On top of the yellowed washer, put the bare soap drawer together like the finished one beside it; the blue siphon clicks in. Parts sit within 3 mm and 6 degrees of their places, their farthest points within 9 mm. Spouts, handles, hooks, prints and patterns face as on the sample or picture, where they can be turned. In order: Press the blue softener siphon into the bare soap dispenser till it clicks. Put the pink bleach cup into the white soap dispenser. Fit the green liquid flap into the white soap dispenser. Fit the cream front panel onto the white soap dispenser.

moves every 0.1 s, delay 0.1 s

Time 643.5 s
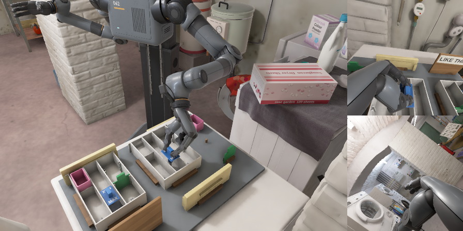C539 R329580551503493400400496497096t517487622i529606624m506607625r482607621e427633606 L504640373449572453422484561008t517473623i524442625m506455563r486457556e564613481

L500512500
L500512500
L500511501
L500510500e497506503
L500508500
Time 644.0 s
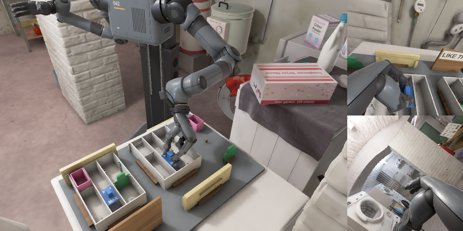C539 R329580551503493400400496497096t517487622i529606624m506607625r482607621e427633606 L504646374449572453422484561008t517473623i524442625m506455563r486457556e564614482

L501511501
L500513500
L500514500
L500514500502499499500t502472490
hold
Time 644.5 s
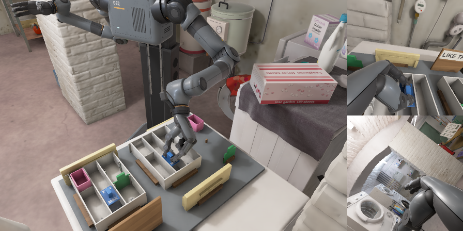C539 R329580551503492400400496497096t517487622i529606624m506607625r482607621e427633606 L504646373448570452422485561008t519474623i524442625m506455563r486457556e563615483

hold
hold
L501516500
L501519500
L501521500
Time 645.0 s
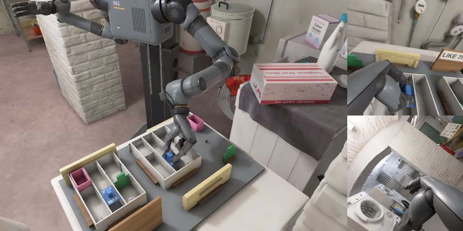C539 R329580552503492400400496497096t517487622i529606624m506607625r482607621e427633606 L503646373448570451422485561008t518474623i524443624m506455563r486457556e563616483

L501522500
hold
hold
L501515500
L501509500
L500505500
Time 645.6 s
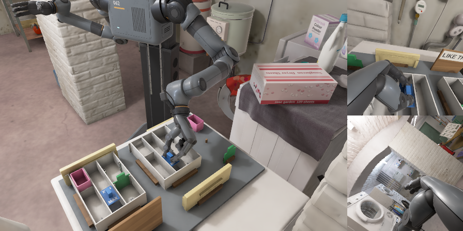C539 R329581552503492400400496497096t517487622i529606624m506607625r482607621e427633606 L504646373448570451422485561008t518474623i524443624m506455563r486457556e563616483

L500501500t501479494i498520491
L500501500t501493499i500507498
L500501500t501501500i500499500
Lt501501500
Lt501502500i500499500
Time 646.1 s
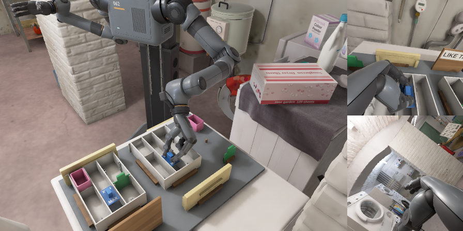C539 R329580551503492400400496497096t517487622i529606624m506607625r482607621e427633606 L504646373449572452422484560010t517475623i525441625m506455563r486457556e563615482

Lt500502500i500498500
Lt500505500i501493500m500500502r500501502
Lt499507500i501486500m500501506r500502505
Lt499504500i501484500m500502507r500503506
Lt499500500i501486500m500501507r500502507
Lt500498500i501490500m500500506r500501505
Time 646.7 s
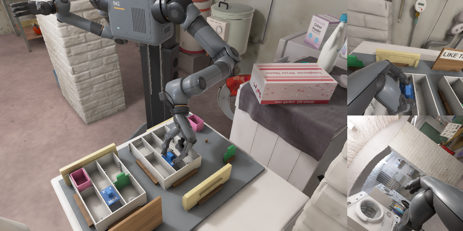C539 R329580551503492400400496497096t517487622i529606624m506607625r482607621e427633606 L503646374449572453422484560022t517482623i526431624m506456568r487459560e563615482

L500499499t500498500i500500501r500500504
L500496500i499505500
L500491500t500499500
L500486501t500505500i500498500m500500501e501498499
L501478502t500511500i501490500e502496499
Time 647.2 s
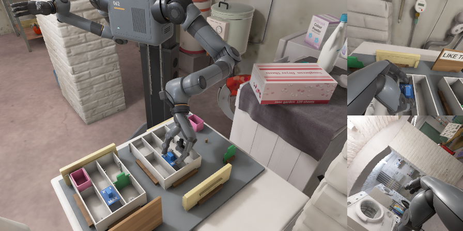C539 R329580551503492400400496497096t517487622i529606624m506607625r482607621e427633606 L504644373449572453422484560022t517480623i526427625m506456574r487460566e564614482

L502475505500501500500t500516500i501485500
L507481514500501499500t500516500i501485500
L512490524501502498500
L518497536501503497500e521491531
L522499545501503496500e523491543
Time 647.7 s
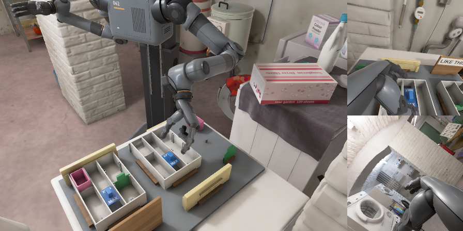C539 R329580551503493400400496497096t517487622i529606624m506607625r482607621e427633606 L507635380450573454422485561049t517498624i528409625m506456575r487460566e569610486

L524500549501503496500e522488549
L525500550501503496500e519486554
L525500550501504496500e515485558
L525500549501504496500e510483561
L524500548501503497500
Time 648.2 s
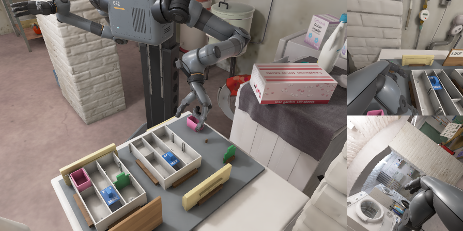C539 R329580551503492400400496497096t517487622i529606624m506607625r482607621e427633606 L520634406453577458425490566051t517500623i528408625m506456575r487460566e580603514

L522501544501503497500
L517507534501502497500e492490549
L512512523501502498500e485505537
L506516511e485514524
L502516504e486518512
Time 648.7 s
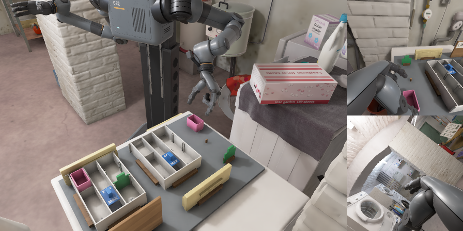C539 R329580551503492400400496497096t517487622i529606624m506607625r482607621e427633606 L531637427455581461428494570052t517500623i528408625m506456575r487460566e577597542

L500509500e492513505
hold
hold
hold
L498506498500499500500
